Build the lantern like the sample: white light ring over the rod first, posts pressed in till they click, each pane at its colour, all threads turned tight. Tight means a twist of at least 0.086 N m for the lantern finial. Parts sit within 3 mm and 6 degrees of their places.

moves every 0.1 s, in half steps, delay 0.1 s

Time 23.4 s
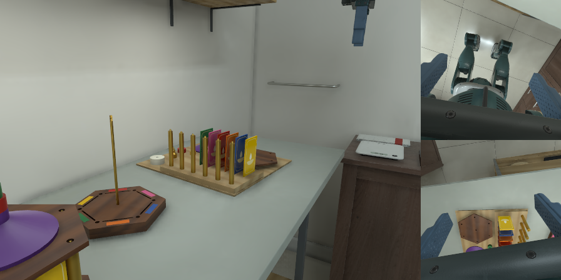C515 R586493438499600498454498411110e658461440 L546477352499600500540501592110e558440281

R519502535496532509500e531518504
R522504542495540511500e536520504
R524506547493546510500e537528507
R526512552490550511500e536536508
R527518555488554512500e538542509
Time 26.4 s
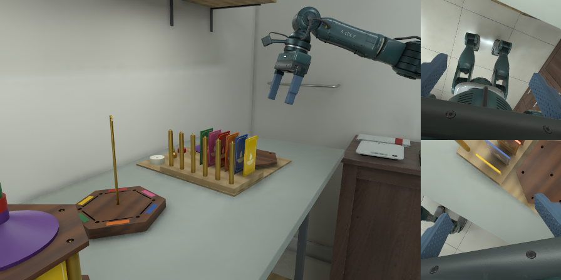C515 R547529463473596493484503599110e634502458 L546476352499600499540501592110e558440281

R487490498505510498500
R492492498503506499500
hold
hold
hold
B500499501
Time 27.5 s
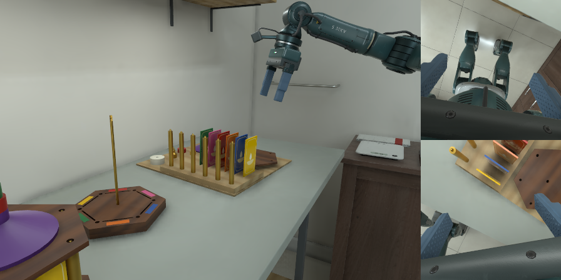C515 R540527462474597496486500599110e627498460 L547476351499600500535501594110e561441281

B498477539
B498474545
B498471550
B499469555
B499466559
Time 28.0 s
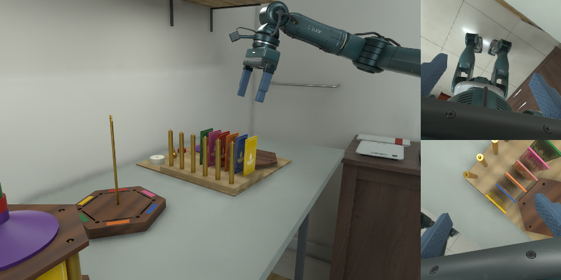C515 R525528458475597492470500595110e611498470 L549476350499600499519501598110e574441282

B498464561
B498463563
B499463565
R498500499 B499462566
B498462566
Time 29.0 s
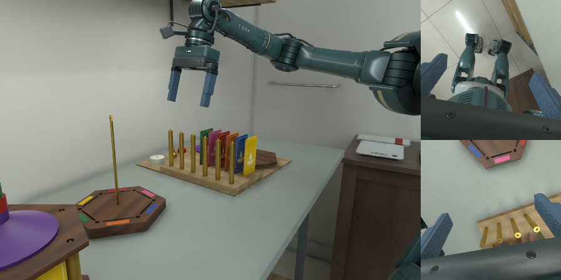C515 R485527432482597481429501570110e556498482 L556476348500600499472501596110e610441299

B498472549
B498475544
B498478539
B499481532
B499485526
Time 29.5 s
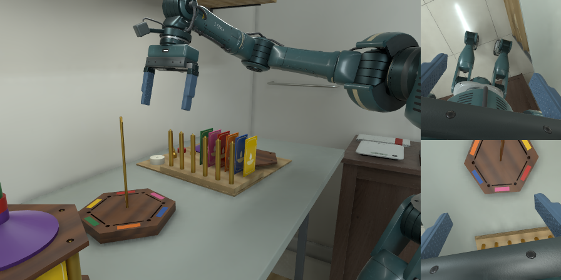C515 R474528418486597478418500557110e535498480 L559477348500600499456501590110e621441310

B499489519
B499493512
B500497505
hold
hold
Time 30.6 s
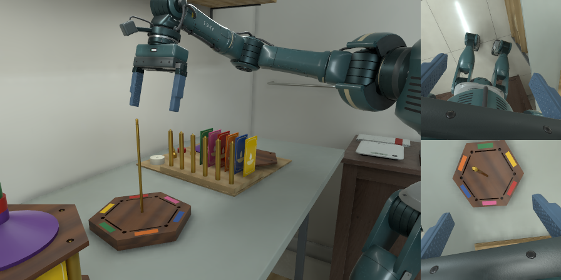C515 R469527414486597478417500556105e526498477 L560476348500600499451501587110e624441314

R442500486500534500460
R442498488499536502460
R443498488501536503460
R448498488501532503466
R459498489499524502500
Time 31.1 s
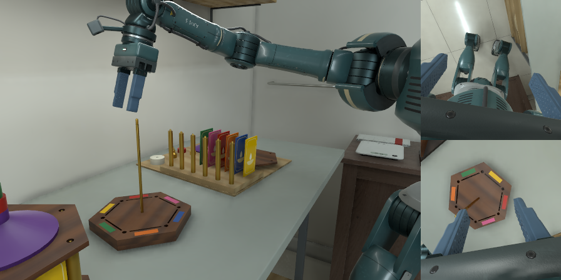C515 R454528410480597484440500580055e521496464 L560477348500600499451501587110e624441314

R472498493500518500500
R486500498
hold
hold
hold
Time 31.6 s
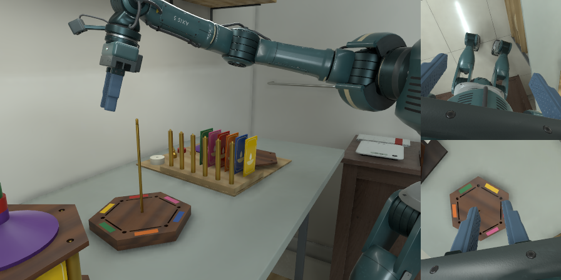C515 R447528408478597488452500588030e520494456 L560477348500600499451501587110e624441314

R502506519498502504530
R504514542497504507500
R507522568496504509500
R510526582495506511500
R511530589495506511500
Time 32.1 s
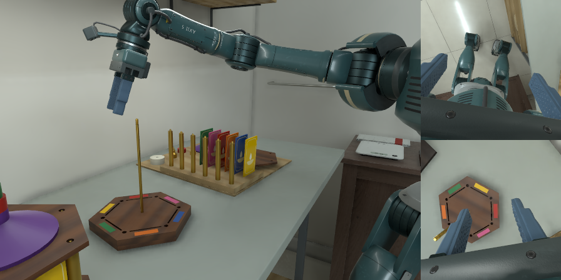C515 R448531419472595486454499589059e522497467 L560477348500600499451501587110e624441314

R509530593494506513500
R509530593494508513500
R511530594494508513500
R511530594494506513500
R510530596494506513500
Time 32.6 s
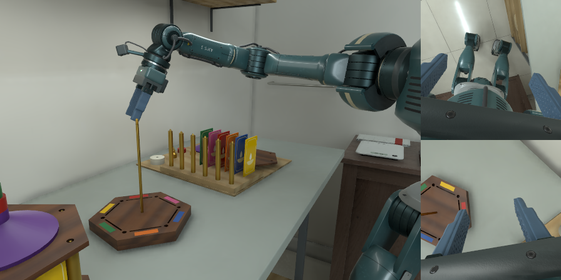C515 R451539445459590484461498592060e535504491 L560477348500600499451501587110e624441314

R508530595494508513500
R508530595496508513500
R510528596496508513500
R511530594494508513500
R510536591494506513500
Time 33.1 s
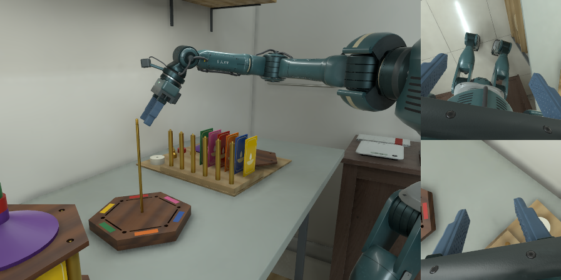C515 R453547471446583483468498595060e552508506 L560477348500600499451501587110e624441314

R507542588493506514500
R506558576494508513500e542508520 Le500500500
R506574563494508513500
R502582538497506512500
R501584521498506508500
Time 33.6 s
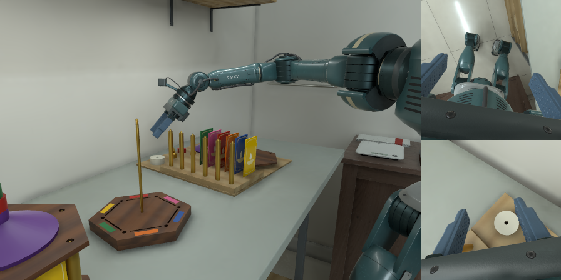C515 R455562492435574483474500597060e564510512 L560476348500600499451501587110e624441314

R501568507497504505500
R501546503498502504500
R500522500
hold
hold
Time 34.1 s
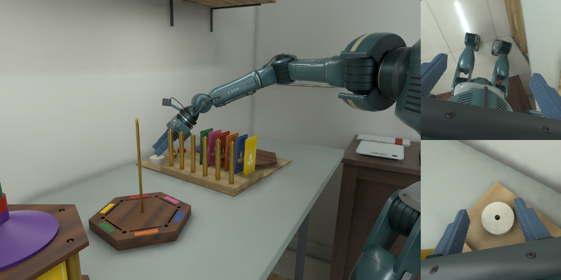C515 R455576494432572483476500597060e562510512 L560477348500600499451501587110e624441314

R502516505
R503532508501500498500
R504538506
R501534503
R499520502
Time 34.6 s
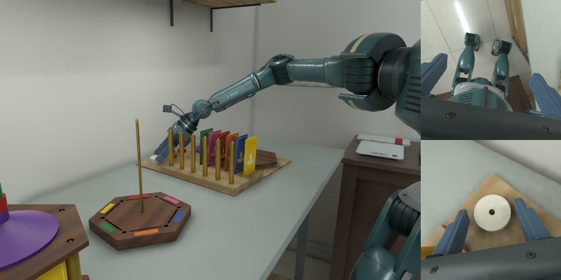C515 R456582495433572484476500597060e561510511 L560477348500600499451501587110e624441314

hold
hold
R501500498500502500460
R500500500500502500460
R500498500500500500460
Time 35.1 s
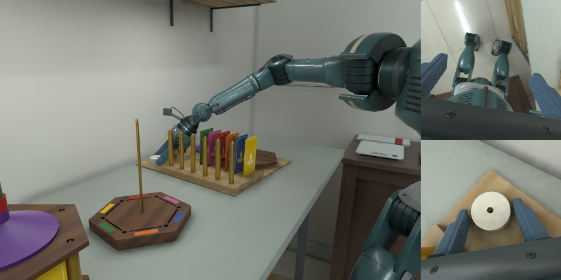C515 R456584495433572484477499597053e560510510 L560477348500600499451501587110e624441314

R500498500500498500460
R500500500498500499490
R500500500500500500490
R500500500500500500490
hold
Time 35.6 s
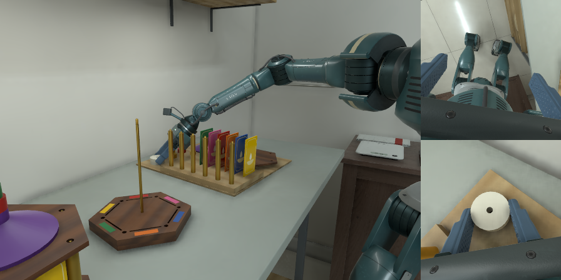C515 R456584495433572484476500597046e560510510 L560477348500600499451501587110e624441314

hold
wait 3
R500480500
R498460499
R501440498500502500500
R501426498
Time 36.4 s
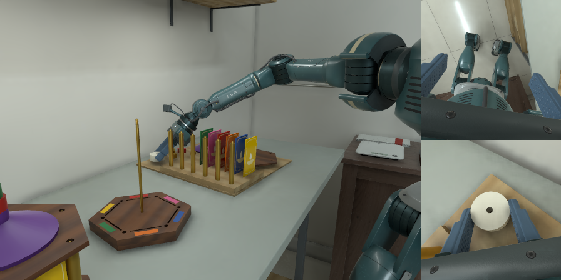C515 R455579495433572484476500597046e561510511 L560477348500600499451501587110e624441314

R501414494500504500500e524500509
R500406482500506500500e517502506
R498416457501506498500e504500502
R500432431501506498500e489498495
R499450413500508500500e477500491
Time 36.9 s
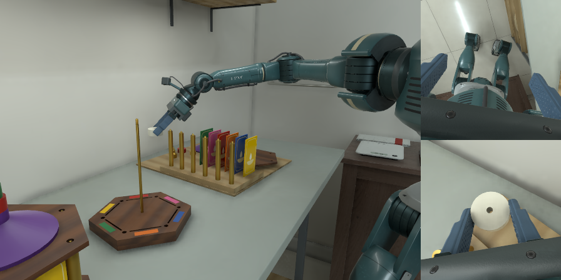C515 R456557490433573487481500598046e566509513 L560476348500600499451501587110e624441315

R501462405500508500500
R500466402498506499500
R500468402498506499500
R500468402500506500500
R502466403500506500500
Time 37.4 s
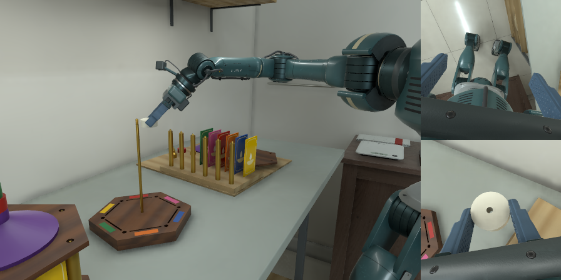C515 R455546468432573491488500599046e557509509 L560477348500600499451501587110e624441315

R501466405500506500500
R499466404500506500500
R499466404500506500500e439486447
R501466405500508500500e440480440
R501466405500508500500
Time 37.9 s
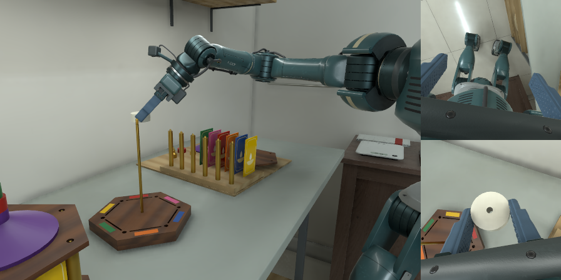C515 R455536439432573496495500600046e541507498 L560476348500600499451501587110e624440314

R498468406501506498500
R499468409501506498500
R500470416500506500500
R501474434499504502500
R499482455
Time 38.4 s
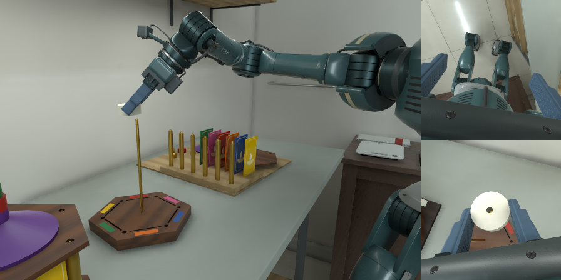C515 R456528416432573501501499600046e527502479 L560477348500600499451501587110e624441314

R499492479500502500500
hold
hold
hold
hold
R515502487
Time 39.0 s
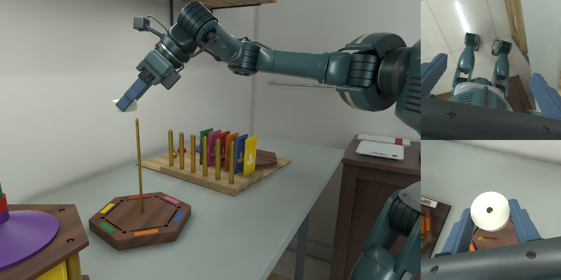C515 R456525407432573502503500600046e524501473 L560477348500600499451501587110e624441314

R528504474
R532504471499500502500
R527504475
R519504484
R509506491
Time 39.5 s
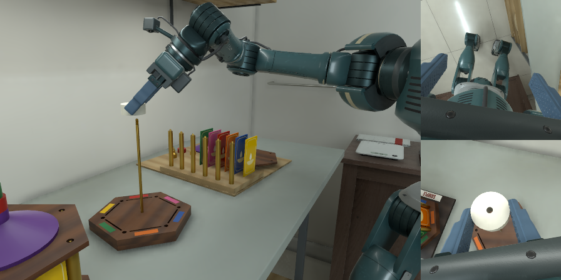C515 R462526402431573502503500600046e523501471 L560477348500600499451501587110e624441314

R504508497e501498503
R500510500e502498505
R499512502e502502505
R500516500e501504503
hold
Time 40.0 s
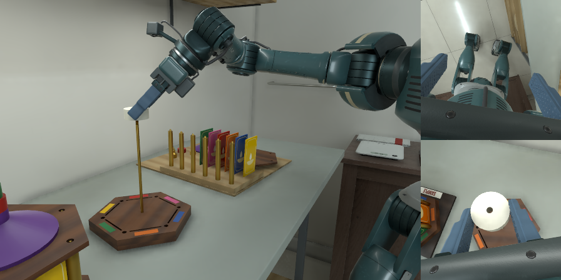C515 R463528401431572502503500600046e523501471 L560476348500600499451501587110e624440314

R500502500
hold
hold
R500522500
R501546498
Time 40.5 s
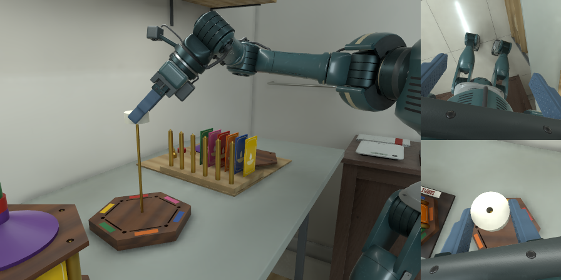C515 R463530401431572502503500600046e523501471 L560476348500600499451501587110e624441314

R503566499
R502576501498500499500
R503580499
R503578499
R503578499
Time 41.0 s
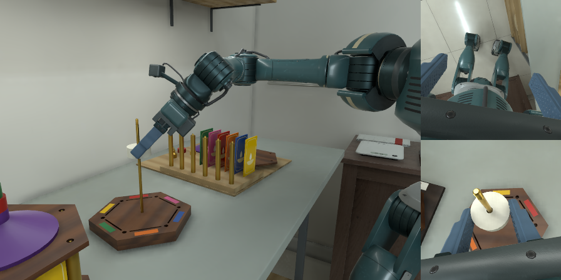C515 R463549401431572502503500600046e523508472 L560477348500600499451501587110e624441314

R503580499e499520497
R504580497499498497500
R504578497
R505572498
R505562498
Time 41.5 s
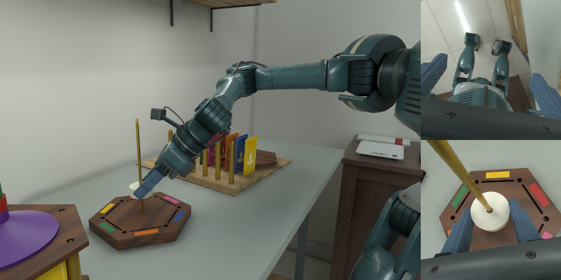C515 R463571401431572502503500600046e523515471 L560476348500600499451501587110e624441315

R505546498
R504528497
R504514497
hold
hold
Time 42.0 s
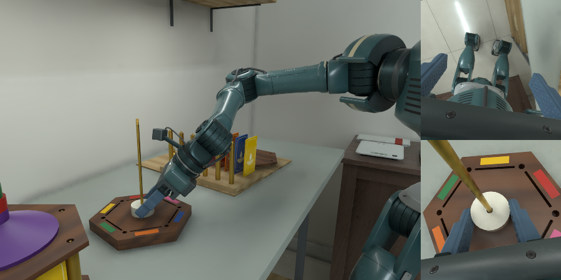C515 R463579401430572502503500600046e523520470 L560477348500600499451501587110e624441315

hold
R503502499499500497515
hold
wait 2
R506492501
R520478501
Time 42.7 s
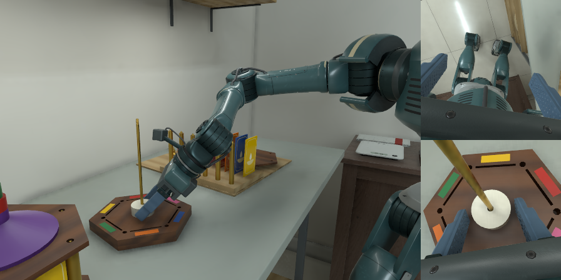C515 R463580401431573501503501600061e523520470 L560477348500600499451501587110e624441315

R528460498
R527446500502500496500
R528438511500500491500
R531436533501500485500e515460538
R539444554501500480467e526466552
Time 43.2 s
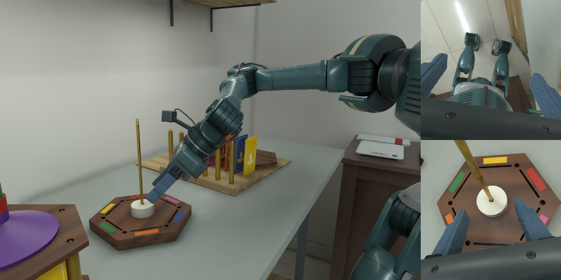C515 R470568401434575501503501600061e524516473 L560477348500600499451501587110e624441315

R550460568499500479500e539480567
R556474578499500479500e546482571
R555474580501500480500
R555474580501500479500
R555474580500502478500
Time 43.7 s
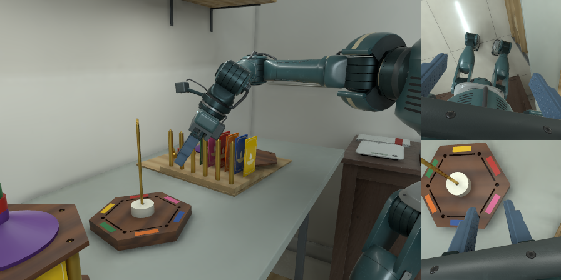C515 R483557420448586501502501600030e535509491 L560477348500600499451501587110e624441314

R555474580500502478500
R555474580501500479500
R554476577501500480500
R553480574501500480500
R540494559500500482500
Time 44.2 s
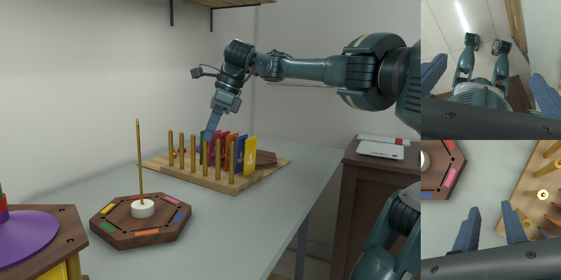C515 R499550441466594500503501600028e553508507 L560477348500600499451501587110e624441314

R524516534
R509522513500500496500
R503514504
hold
hold
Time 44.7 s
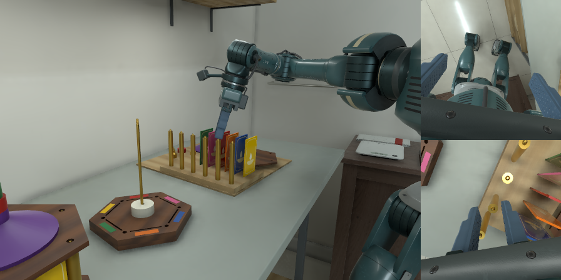C515 R505551450474597500502501600028e562508511 L560477348500600499451501587110e624441314

hold
R499518502503502499500
R496538503504502500500
R497544501
R500538500
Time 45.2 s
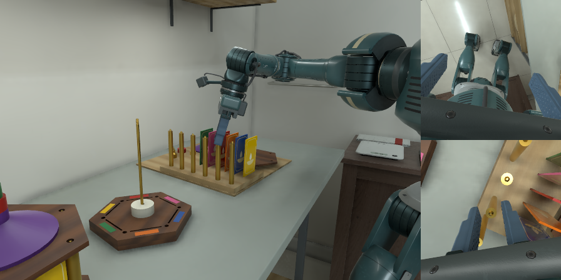C515 R504557450475597502503499600028e561508511 L560477348500600499451501587110e624441314

R502522501
R502508501501500498500
R500500500
R498498499500500500472
hold
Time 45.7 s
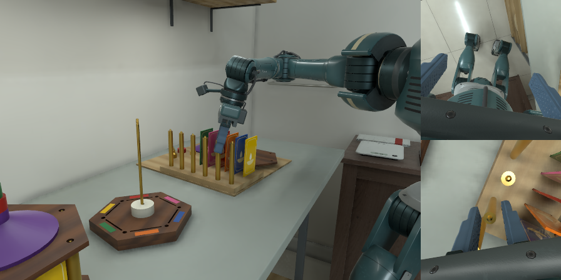C515 R505561451475597503503498600027e561508511 L560477348500600499451501587110e624441314

hold
hold
hold
hold
R500482500
R500462500
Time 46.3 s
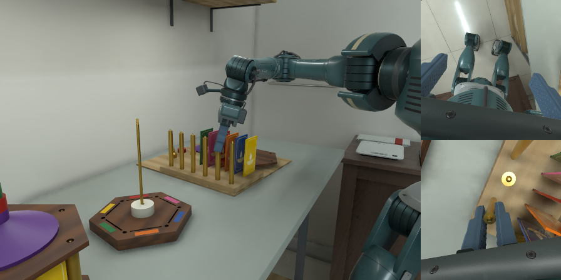C515 R504561450475597503503498600013e561508511 L560477348500600499451501587110e624441314

R500446500
R496438494
R486446469
R475462437
R465480415
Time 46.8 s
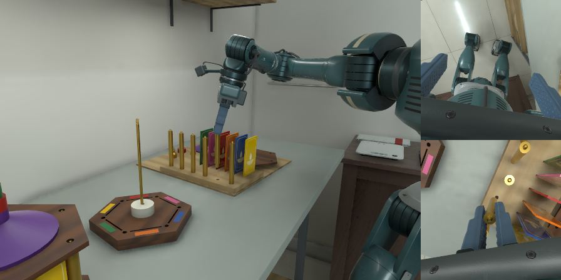C515 R504548449475597502503499600013e557508509 L560476348500600499451501587110e624441314

R461496406e416490431
R462504404e422484427
R462502404e427490421
R462502404e435492418
R460504403
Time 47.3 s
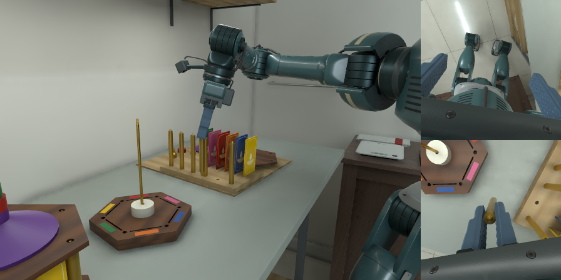C515 R493545422475597502503498600013e534505490 L560477348500600499451501587110e624441314

R455502403
R451502408
R440502416
R429502426
R417502433
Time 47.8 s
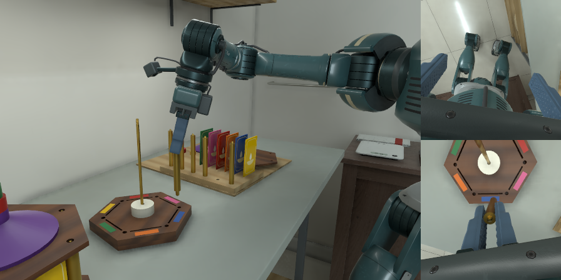C515 R480546397476597502503498600013e521504465 L560477348500600499451501587110e624441315

R412504443
R420514455
R434526466500500504500
R459534483
R486536498
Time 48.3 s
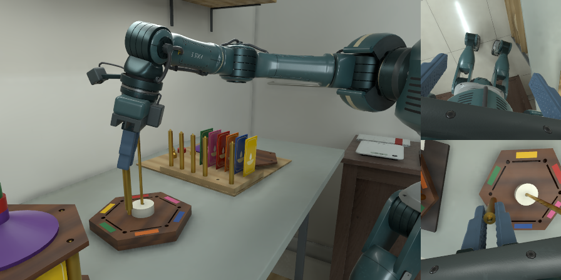C515 R460550382476597502504499600013e517505442 L560477348500600499451501587110e624441315

R496524503
hold
hold
R502500501
hold
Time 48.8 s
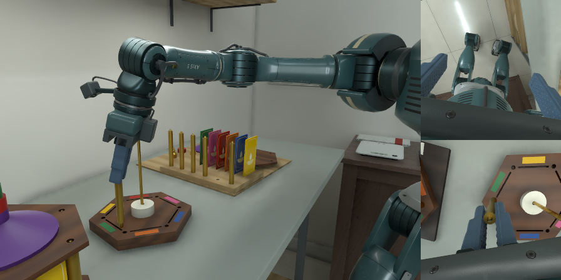C515 R458555381475597502503499600013e517507441 L560477348500600499451501587110e624441315

hold
R504502500499500497500
R509504500
R506508501
R502512501
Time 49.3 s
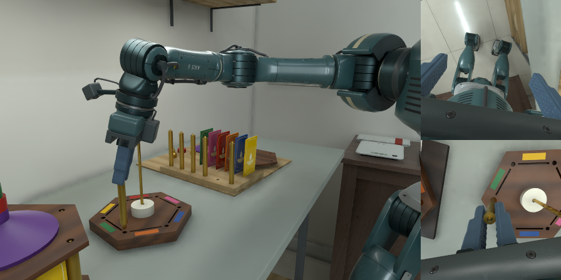C515 R460556381476597502503499600013e517507441 L560477348500600499451501587110e624441315

R500514500
R500514500
R502516501
R502520501
R500520500
